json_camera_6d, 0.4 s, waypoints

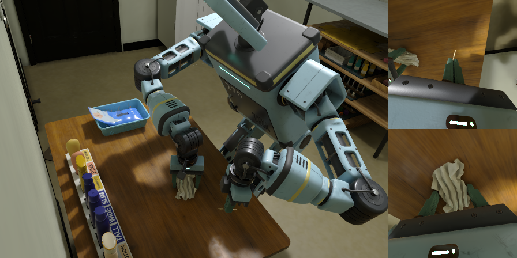R -29 197 1166, -6 77 63, -100 -3 -5, 69. L 102 228 958, -18 78 60, 9 63 -77, 1. Base. Camera 1598, 7 -78 -62
{"right": {"position": [-0.029, 0.197, 1.166], "rotation": [0.020, 0.632, -0.775, -0.998, -0.033, -0.053], "gripper": 0.069}, "left": {"position": [0.102, 0.228, 0.958], "rotation": [0.979, 0.088, 0.184, 0.090, 0.626, -0.775], "gripper": 0.001}, "base": [0.000, 0.000, 0.000]}

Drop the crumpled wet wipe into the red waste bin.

{"right": {"position": [-0.029, 0.199, 1.167], "rotation": [0.019, 0.631, -0.775, -0.998, -0.034, -0.053], "gripper": 0.031}, "left": {"position": [0.102, 0.228, 0.958], "rotation": [0.979, 0.088, 0.184, 0.089, 0.626, -0.775], "gripper": 0.000}, "base": [0.000, 0.000, 0.000]}
